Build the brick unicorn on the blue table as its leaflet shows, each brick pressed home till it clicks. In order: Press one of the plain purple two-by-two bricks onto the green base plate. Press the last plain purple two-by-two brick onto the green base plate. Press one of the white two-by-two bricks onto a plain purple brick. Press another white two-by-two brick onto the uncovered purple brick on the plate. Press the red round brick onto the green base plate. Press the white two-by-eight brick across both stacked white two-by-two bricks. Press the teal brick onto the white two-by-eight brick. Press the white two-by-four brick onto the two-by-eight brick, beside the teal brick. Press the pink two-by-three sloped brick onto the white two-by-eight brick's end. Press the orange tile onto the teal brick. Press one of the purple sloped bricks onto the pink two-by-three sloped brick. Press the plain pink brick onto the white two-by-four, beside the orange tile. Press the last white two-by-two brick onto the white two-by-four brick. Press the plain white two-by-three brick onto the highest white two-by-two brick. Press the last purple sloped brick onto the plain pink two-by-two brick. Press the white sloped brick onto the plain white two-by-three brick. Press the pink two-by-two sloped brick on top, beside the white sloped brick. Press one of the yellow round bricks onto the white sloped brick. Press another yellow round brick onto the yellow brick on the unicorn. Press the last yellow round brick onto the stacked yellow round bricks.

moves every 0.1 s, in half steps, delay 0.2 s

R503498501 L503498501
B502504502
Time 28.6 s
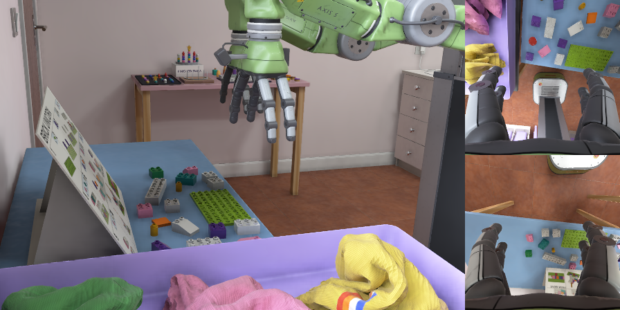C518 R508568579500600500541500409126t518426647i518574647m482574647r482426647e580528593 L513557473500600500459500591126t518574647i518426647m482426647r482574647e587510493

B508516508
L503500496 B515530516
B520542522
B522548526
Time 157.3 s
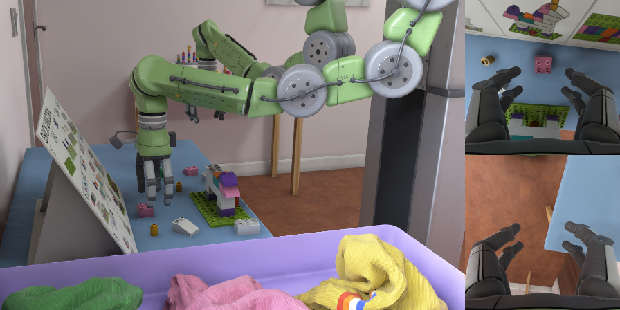C518 R483593649500600500413500451070t518457647i518544647m482543647r482457646e537557600 L460606512500600500464500593070t518543647i518457647m482457647r482542647e536545500

L502508499t500492500i500508500m500508500r500492500
L501520497t500488500i500512500m500512500r500488500
L501528497t500488500i500512500m500512500r500488500
L501526497t500488500i500512500m500512500r500488500
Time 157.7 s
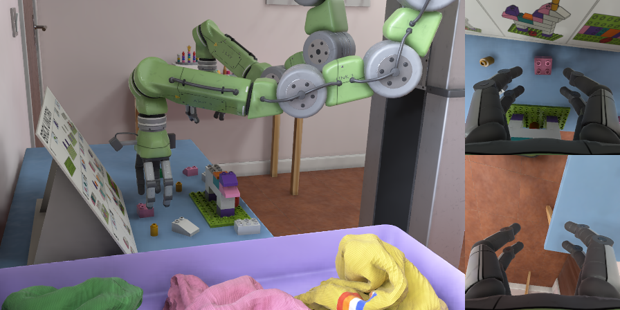C518 R483593649500600500413500451070t518457647i518544647m482543647r482457646e537557600 L459608512500600500464500593060t518538647i518462647m482462647r482538647e536546500

L502520499t500488500i500513500m500513500r500488500
L502510499t500488500i500513500m500513500r500488500
L503504501t500488500i500513500m500513500r500488500
Lt500491496i500514494m500513495r500488495
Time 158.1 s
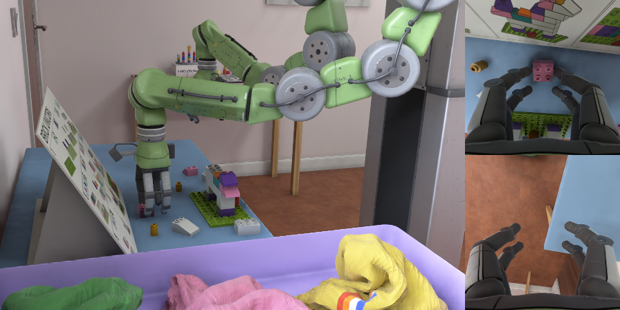C518 R483593649500600500413500451070t518457647i518544647m482543647r482457646e537557600 L459613512500600500464500593030t518522647i518477647m482477647r482523647e535547500

Lt500481490i500531484m500524486r500475487
Lt500471484i500543474m500532478r500468479
L501486497t500471485i500541477m500523485r500476485
L504466498500498500500t500469485i500543476m500524486r500476486
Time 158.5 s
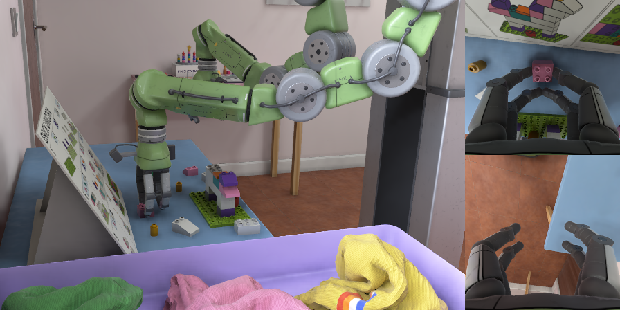C518 R483593649500600500413500451070t518457647i518544647m482543647r482457646e537557600 L459613512500600500464500593025t518520646i518479646m482495641r482506641e535547500

L511438503500490500500
L521420509500478500500
L534416518500458500500
L547426525500440500500
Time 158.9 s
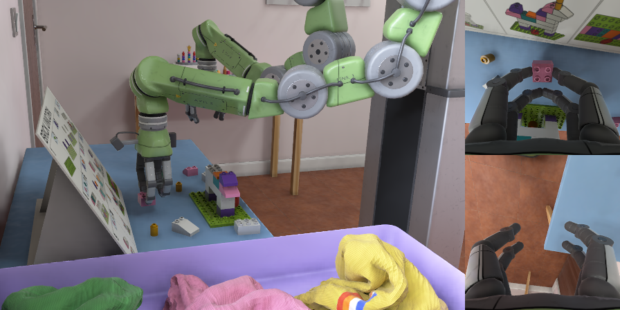C518 R483593649500600500413500451070t518457647i518544647m482543647r482457646e537557600 L460604513500600500459500591024t518520646i518479646m482495641r482505641e536546500

L556438529502430499500
L559450530501426497500
L560460532501422497500
Re498502501 L560466532501422497500e538492507
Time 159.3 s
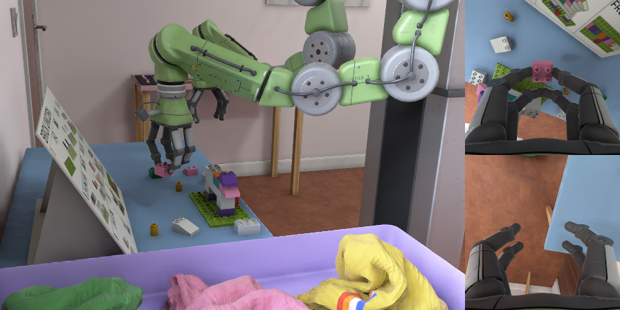C518 R483593649500600500413500451070t518457647i518544647m482543647r482457646e537557600 L470589518499600500424499565024t518520646i518479646m482496641r482505641e543545501

L562472531499422498500
L562478531499422498500
L559488530501428497500
L553494526501436497500
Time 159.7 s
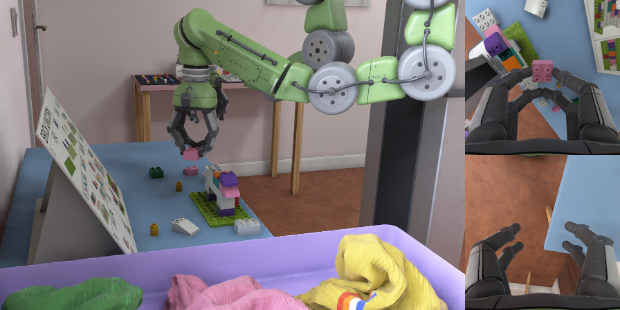C518 R483593649500600500413500451070t518457647i518544647m482543647r482457646e537557600 L483583525499600500401499514024t518520646i518479646m482496641r482505641e552544502

L537506519501452497500
L522518511500470500500
L512522505
L504516500501496497500
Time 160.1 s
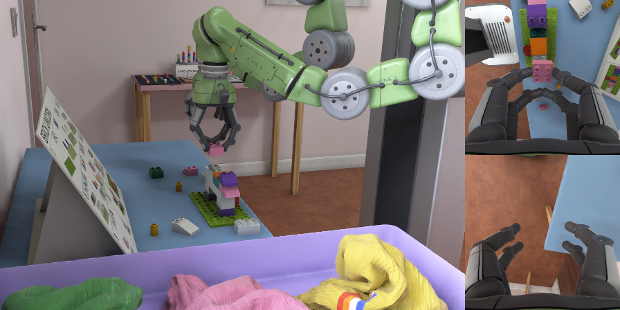C518 R483593649500600500413500451070t518457647i518544647m482543647r482457646e537558600 L492582529499600500404499473024t518520646i518479646m482496641r482505641e559547503

L504508498
L504502498500500500500
hold
L502498499
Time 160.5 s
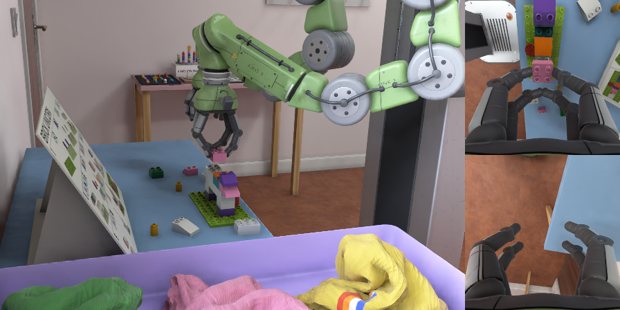C518 R483593649500600500413500451070t518457647i518544647m482543647r482457646e537558600 L493586530500600500405500469024t518520646i518479646m482496641r482505641e559550503

hold
hold
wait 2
L502506499
L501512497500502500500
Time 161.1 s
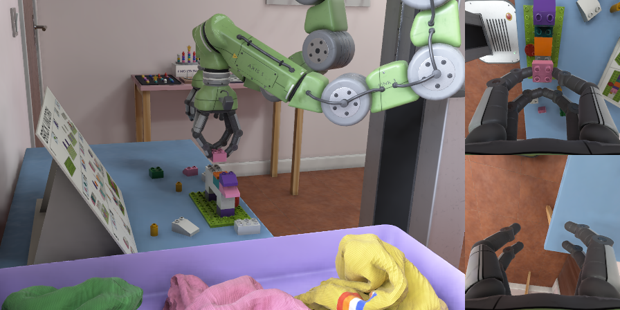C518 R483593649500600500413500451070t518457647i518544647m482543647r482457646e537558600 L492586530500600500405500470024t518520646i518479646m482496641r482505641e559550503

L503514496
L503512496e504504498
L503512496e504502498
L503512496e504502498
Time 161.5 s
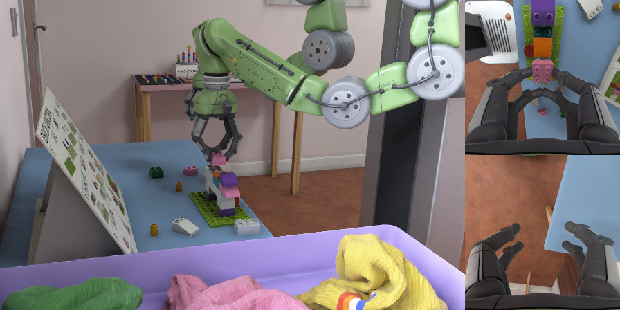C518 R483593649500600500413500451070t518457647i518544647m482543647r482457646e537558600 L492588529500600500404500470024t518520646i518479646m482496641r482505641e560551503

L504510498e504502498
L502508499e504500498
L502506499e504500498
L502504499e502502499
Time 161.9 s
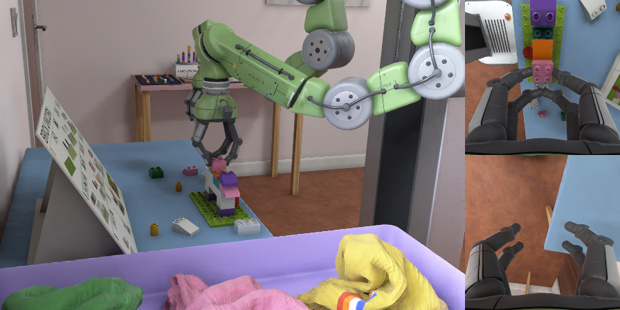C518 R483593649500600500413500451070t518457647i518544647m482543647r482457646e537558600 L492591529500600500405500470024t518520646i518479646m482496641r482505641e560552502

L502504499e502504499
L502504499e502504499
Le502504499
hold
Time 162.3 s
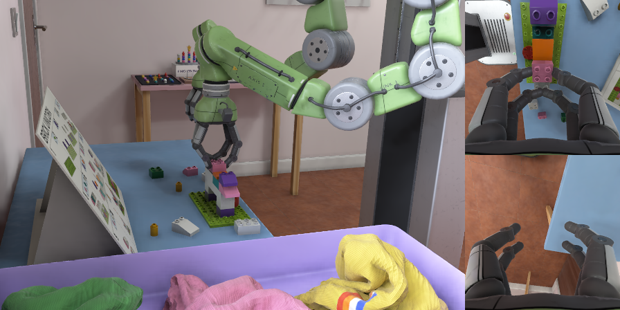C518 R483593649500600500413500451070t518457647i518544647m482543647r482457646e537558600 L492592529500600500405500470024t518520646i518479646m482496641r482505641e561552502

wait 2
L504510498
L504516498
L504518498
L505516497
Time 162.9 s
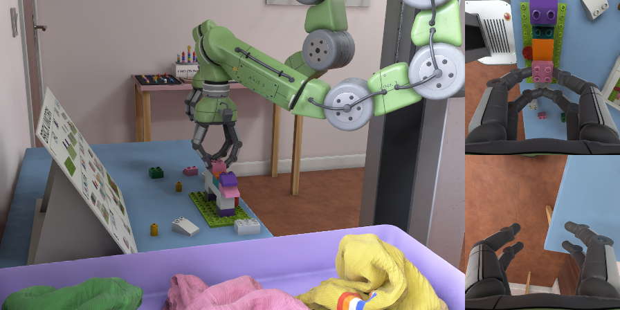C518 R483593649500600500413500451070t518457647i518544647m482543647r482457646e537558600 L492592529500600500405500470024t518520646i518479646m482496641r482505641e561552502

L505516497
hold
hold
L505512497t500484494i500524491m500513493r500487493
L504508498t500501500i500501500m500501500r500499500
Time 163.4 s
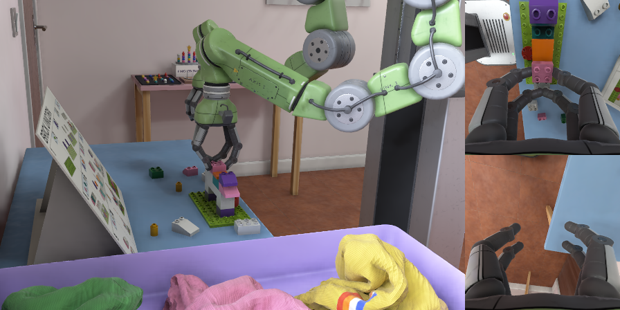C518 R484593649500600500413500451070t518457647i518544647m482543647r482457646e537558600 L492593529500600499405499470024t518520646i518479646m482495641r482505641e561553502

L504504498i500499500m500499500r500501500
L504500498501500502500t500501500i500499500m500499500r500501500
L502496499t500501500i500499500m500499500r500501500
L502492499t500502500i500499500m500498500r500502500
L502480499t500509500i500492500m500485503r500515503
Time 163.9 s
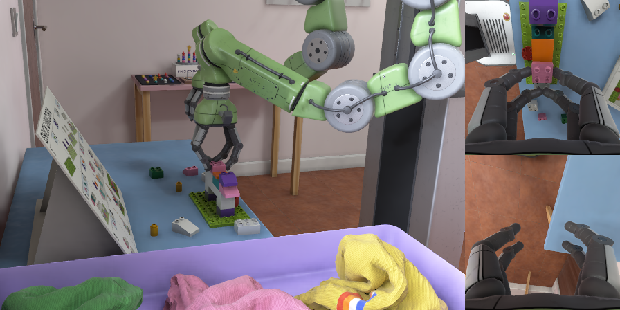C518 R483593649500600500413500451070t518457647i518544647m482543647r482457646e537558600 L492593529499600499404499470030t518522646i518476647m482493642r482508642e561553502

Re500502500 L503470501t500514500i500486500m500477504r500523504e496472502
L499466512t500517501i500483500m500472504r500527504
L497470529500498500500t500513500i500487500m500477502r500522502
L492482558500494500500t500507500i500493500
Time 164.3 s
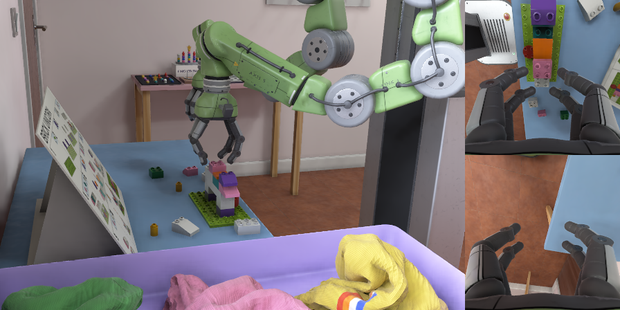C518 R483593649500600500413500451070t518457647i518544647m482543647r482457646e537558600 L492588529499600500404499470051t518534646i518466647m482476645r482524646e561550502

L489496585500490500500m500493500r500507500
L486512598500490500500m500497500e464494547
L487522600502490499500e467496549
L488534597503490501500m500499500
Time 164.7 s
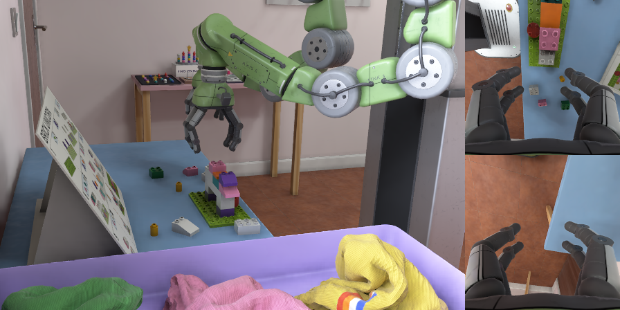C518 R483593649500600500413500451070t518457647i518544647m482543647r482457646e537558601 L490586544500600499406499466070t518543647i518457647m482458647r482542647e556547508

L488542592503490501500
L490552580503492501500
L493558560504494503500
L496554536
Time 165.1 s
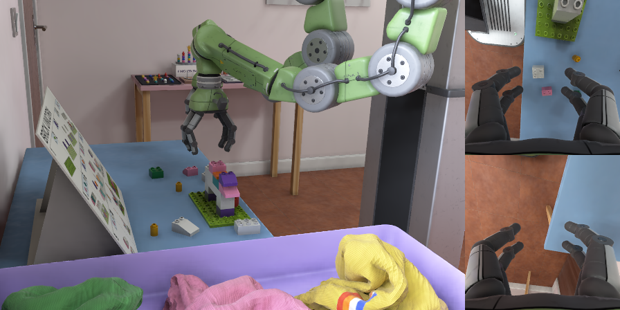C518 R483593649500600500413500451070t518457647i518544647m482543647r482457646e537558600 L487594564501600499409500459070t518543647i518457647m482458647r482542647e549547519

L499542516
L501528502
L503516496
hold
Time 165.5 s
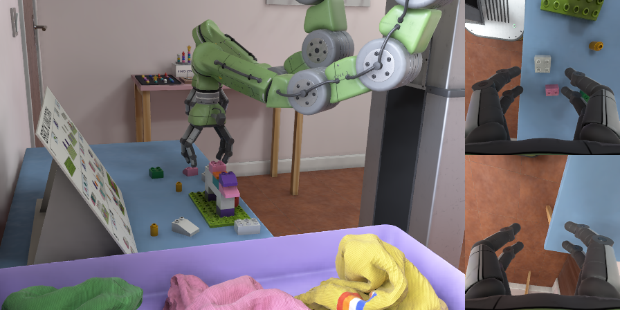C518 R483593649500600500413500451070t518457647i518544647m482543647r482457646e537558600 L486605571500600500410500457070t518543647i518457647m482458647r482542647e547549524

L502502499500498500500
hold
L502498499
hold
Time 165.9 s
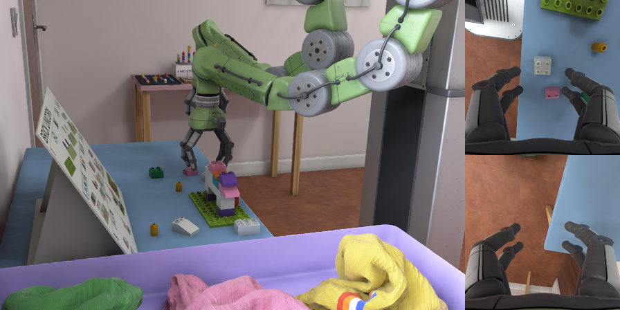C518 R483593649500600500413500451070t518457647i518544647m482543647r482457646e537558600 L486606571500600500410500457070t518543647i518457647m482458647r482542647e547550523

hold
hold
L504510498t500494500i500505500m500506500r500495500e500514500
L504524500t500489500i500511500m500511500r500489500
L504528500t500488500i500512500m500512500r500488500
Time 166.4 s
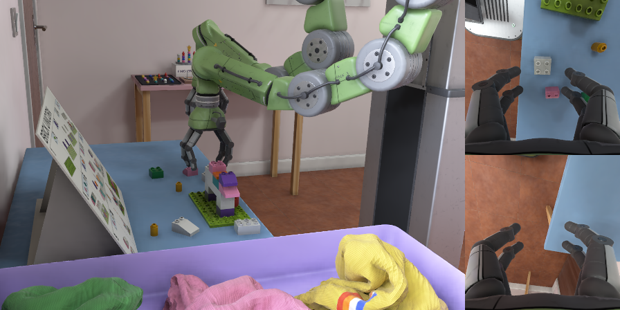C518 R483593649500600500413500451070t518457647i518544647m482543647r482457646e537558600 L486606571500600500410500457070t518543647i518457647m482458647r482542647e547550523

L502522499t500488500i500512500m500512500r500488500
L502518499t500488500i500513500m500512500r500488500
L502512499t500487500i500513500m500512500r500487500
Lt500487500i500513500m500512500r500487500
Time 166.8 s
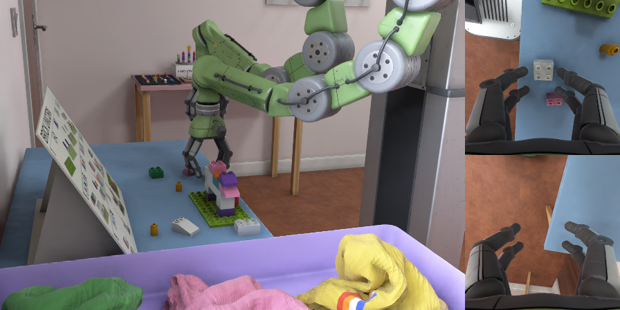C518 R483593649500600500413500451070t518457647i518544647m482543647r482457646e537558601 L487612571500600500410500457041t518528647i518471647m482472647r482529647e547553523

Lt500495498i500508498m500506498r500493498
Lt500485492i500524489m500519491r500481490
L502498499t500474486i500538478m500531482r500469481
L502484499t500470484i500541476m500530481r500470481
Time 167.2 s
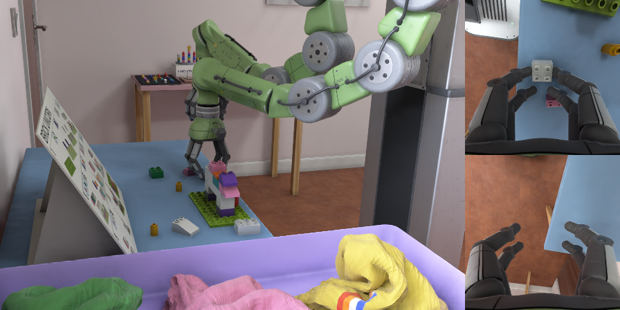C518 R483593649500600500413500451070t518457647i518544647m482543647r482457646e537558601 L487613571500600500410500457027t518521647i518478648m482484645r482515646e547554523

L501464497t500468484i500542476m500524486r500477486
L503436489500502500500
L506414477500504500500t500469485
L509408452500506500500
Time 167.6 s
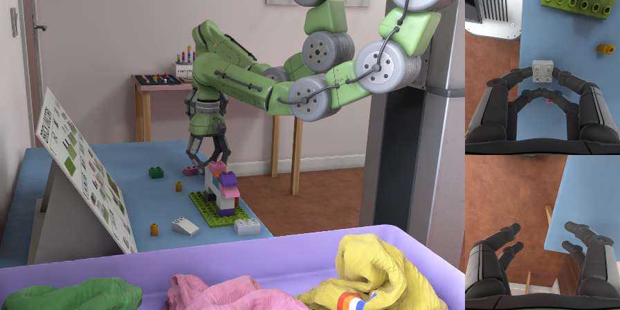C518 R483593649500600500413500451070t518457647i518544647m482543647r482457646e537558601 L487608571500600500410500457024t518520646i518479646m482495640r482505640e547553523

L511414431500508500500
L510426413499510498500
L512438403499512498500
L513456405497512499500
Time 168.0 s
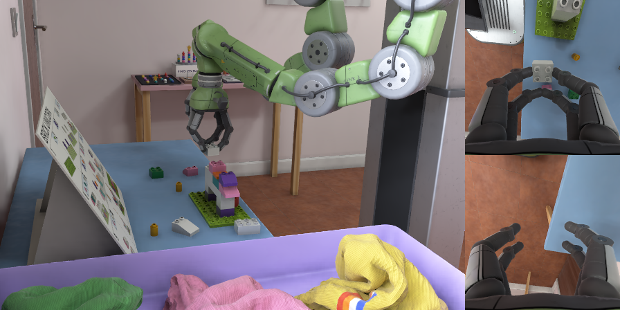C518 R483593649500600500413500451070t518457647i518544647m482543647r482457646e537558601 L488590560499600501408500461024t518520646i518479646m482495641r482505640e549549518

L513474414497510499500
L509496436497508499500
L506514460
L504518482
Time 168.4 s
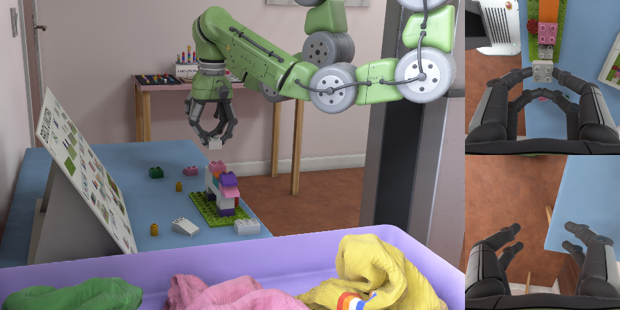C518 R483593649500600500413500451070t518457647i518544647m482543647r482457646e537558601 L490582541499600501405499468024t518520646i518479646m482495641r482505640e555545508

L502516495
hold
hold
hold
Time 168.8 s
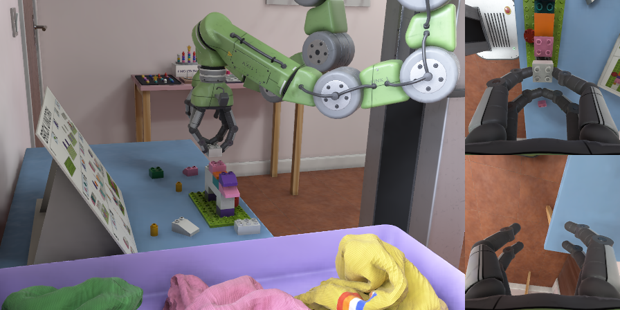C518 R483593649500600500413500451070t518457647i518544647m482543647r482457646e537558601 L490585538500600500405500470024t518520646i518479646m482495641r482505640e556547506

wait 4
L503506496500502500500
L503512494
L503516494e505504497
L503514496e504502498
